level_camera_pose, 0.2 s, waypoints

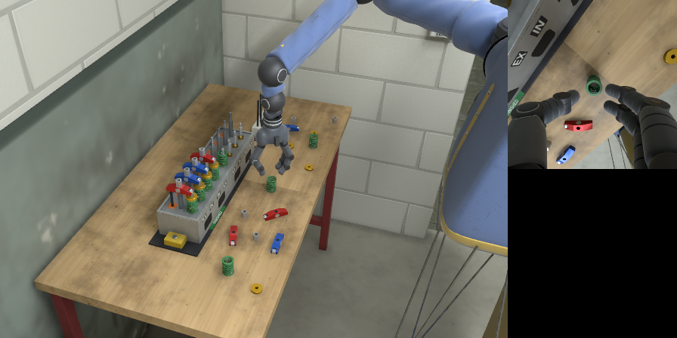R 64 1069 1446, 0 100 0, 95 0 33, 40, tips 0 -32 176, 15 30 178, -15 31 178. Base. Camera 1162, 0 60 80, 100 0 0
R516767611500600500595500533040t500500500i500500500m500500500 B500500500

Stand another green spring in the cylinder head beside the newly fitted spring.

R516771612
